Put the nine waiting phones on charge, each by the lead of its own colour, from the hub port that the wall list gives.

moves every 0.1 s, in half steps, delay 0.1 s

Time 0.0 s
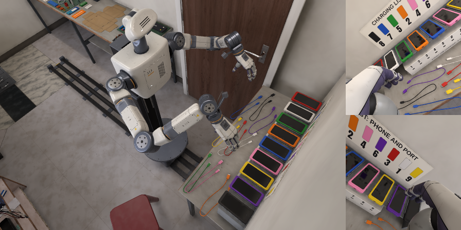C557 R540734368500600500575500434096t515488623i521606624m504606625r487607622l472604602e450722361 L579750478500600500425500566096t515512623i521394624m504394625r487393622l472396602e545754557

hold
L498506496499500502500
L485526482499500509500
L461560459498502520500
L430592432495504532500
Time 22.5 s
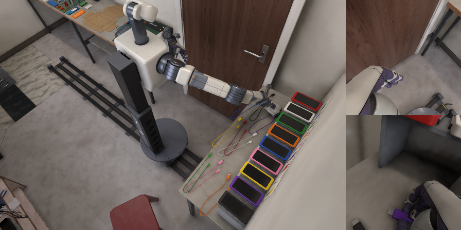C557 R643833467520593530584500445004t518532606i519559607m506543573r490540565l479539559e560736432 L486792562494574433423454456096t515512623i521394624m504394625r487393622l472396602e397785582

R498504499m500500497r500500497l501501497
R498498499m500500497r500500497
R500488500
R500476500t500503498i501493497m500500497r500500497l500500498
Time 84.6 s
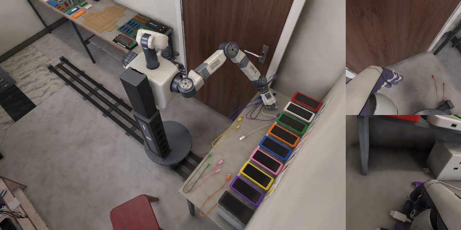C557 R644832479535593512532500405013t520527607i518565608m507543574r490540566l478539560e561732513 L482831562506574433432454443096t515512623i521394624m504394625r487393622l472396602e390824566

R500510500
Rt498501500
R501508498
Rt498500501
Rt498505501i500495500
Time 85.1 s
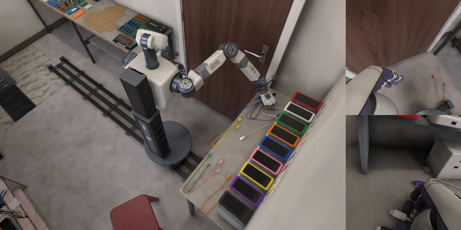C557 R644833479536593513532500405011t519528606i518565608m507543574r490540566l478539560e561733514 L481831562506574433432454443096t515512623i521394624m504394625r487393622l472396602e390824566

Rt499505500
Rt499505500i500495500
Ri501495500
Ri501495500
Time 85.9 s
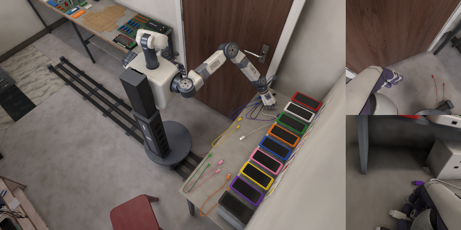C557 R644833479536593512532500405003t518533606i518557608m507543574r490540566l479539559e561733514 L482831562506574433432454443096t515512623i521394624m504394625r487393622l472396602e390824566

R500500500t500506497m500500497r500500497l501500497
R500492500t500504499i501495498m500500497r500500497l500500498
R499484497t500502500i501496499m500500497l500500498
R498476499m500500497r500501498l500501498
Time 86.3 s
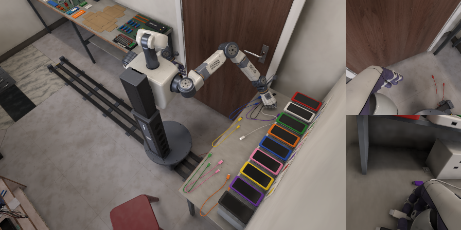C557 R644832479535593512532500405001t518534606i519557607m507543570r490540562l479539556e561733514 L482831562506574433432454443096t515512623i521394624m504394625r487393622l472396602e390824566

R500466500
R502460501t500504498i500496499
R500474500t500505497i500495498r500501499
R500490500t500505498i500496499m500501498r500501498l500500498
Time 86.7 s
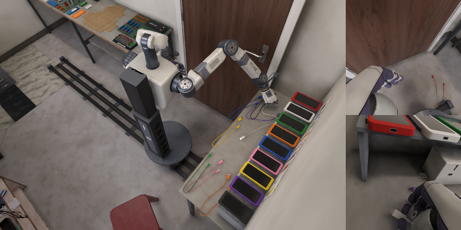C557 R644826479536593512532500405001t518534606i519556608m507543567r490541560l479540554e560727513 L482831562506574433432454443096t515512623i521394624m504394625r487393622l472396602e390824566

Rt500504498i500497499
hold
R501504498
R508516493
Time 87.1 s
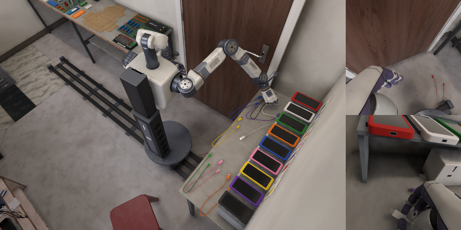C557 R644825479535593512532500405001t518534607i519556608m507544565r490542558l479540553e559726513 L482831562506574433432454443096t515512623i521394624m504394625r487393622l472396602e390824566

R514530487
R512536491
R505534496
R500520500
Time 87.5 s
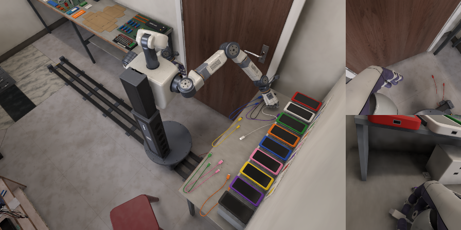C557 R646831477535593512532500405001t518534607i519556608m507544565r490542558l479540552e562731511 L482831562506574433432454443096t515512623i521394624m504394625r487393622l472396602e390824566

hold
Rt501505498
Rt501505497i501496498m500500499r499501499l500501500
Rt501504498i501496499
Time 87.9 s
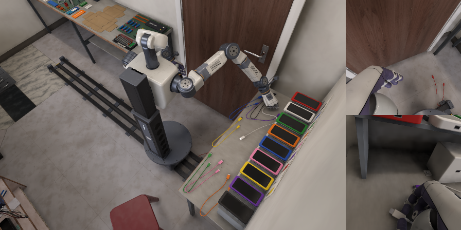C557 R646832477536593512532500405001t518534606i519556608m507544565r490542558l478540552e562733512 L482831562506574433432454443096t515512623i521394624m504394625r487393622l472396602e390824566

Rt500501499i500499499r500500499l500500499
R500502500t500499500i500501500m500500501r501499501l500499500
Rt499496501i499503500
Rt499494500i499505500
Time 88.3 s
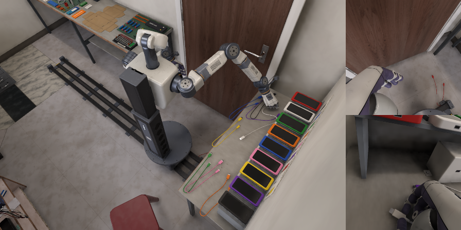C557 R646832477535593512532500405002t518534606i519557608m507544565r490542558l478540552e562733512 L482831562506574433432454443096t515512623i521394624m504394625r487393622l472396602e390824566

Rt499491501i499510500m500499504r500499503l501499502
Rt499496500i499508500m500500506r500498503l501498503
Rt499497500m500500506r500498503l501499505
Ri500501500m500500505r500499503
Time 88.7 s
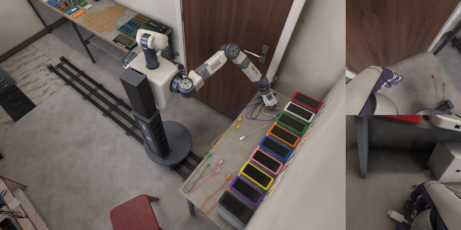C557 R646833477535593512532500405014t517526607i517567608m507544570r491540561l479539555e562733512 L482831562506574433432454443096t515512623i521394624m504394625r487393622l472396602e390824566

hold
Rr499500502l500500502
Rt500501500r499500502
R500498500
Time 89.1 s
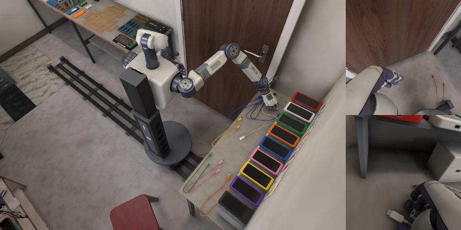C557 R646833477535593512532500405015t517526606i517567608m507544574r490539564l479539559e562733512 L482831562506574433432454443096t515512623i521394624m504394625r487393622l472396602e390824566

R500490500l500500501
R497480501r500501501
R491466504t500501500
R483458509
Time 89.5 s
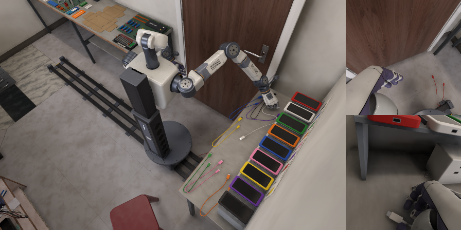C557 R646830477535593512532500405014t517527606i517567608m507544574r490540565l478539560e562731512 L482831562506574433432454443096t515512623i521394624m504394625r487393622l472396602e390824566

R479456513
R479460513
R486474508
hold
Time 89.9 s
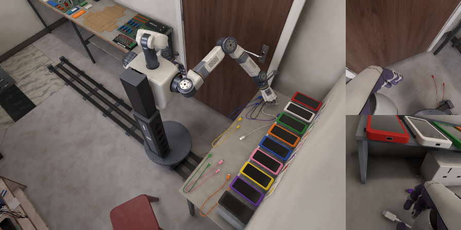C557 R642821479536593512532500405013t517527606i517567608m507544574r490540566l478539560e558723514 L482831562506574433432454443096t515512623i521394624m504394625r487393622l472396602e390824566

hold
hold
R515524497500508500500
R531548495500514500500
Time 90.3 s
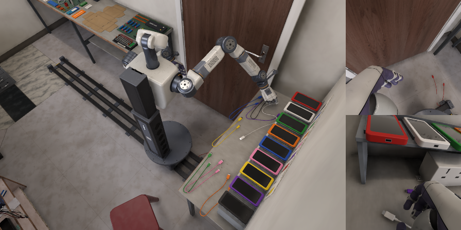C557 R642822479536593511530500405013t517527606i517567608m507544574r490540566l478539560e558724513 L481831562506574433432454443096t515512623i521394624m504394625r487393622l472396602e390824566

R529558494499514502500
R518548497500510500500
R508534498
R500522500
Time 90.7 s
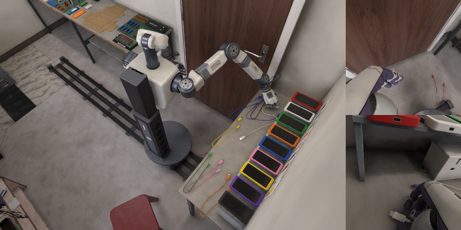C557 R647832478536593508523500403013t517527606i517567608m507544574r490540566l478539560e562732512 L482831562506574433432454443096t515512623i521394624m504394625r487393622l472396602e390824566

R500514500
hold
hold
hold
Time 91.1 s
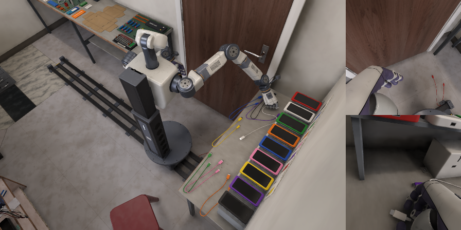C557 R647833478537593509523501403013t518528606i517567608m507544574r490540566l478539560e563735512 L481831562506574433432454443096t515512623i521394624m504394625r487393622l472396602e390824566

Rt499499501
Rt499504501i500495500
hold
Ri501495500
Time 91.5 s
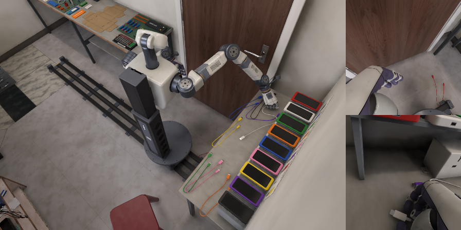C557 R647833478537593510523501403010t518529607i518563608m507544574r490540566l478539560e563734511 L481831562506574433432454443096t515512623i521394624m504394625r487393622l472396602e390824566

Rt500503500i501495500
Ri501495500
R501512498t499500500i500495500
Rt499498500i500495500
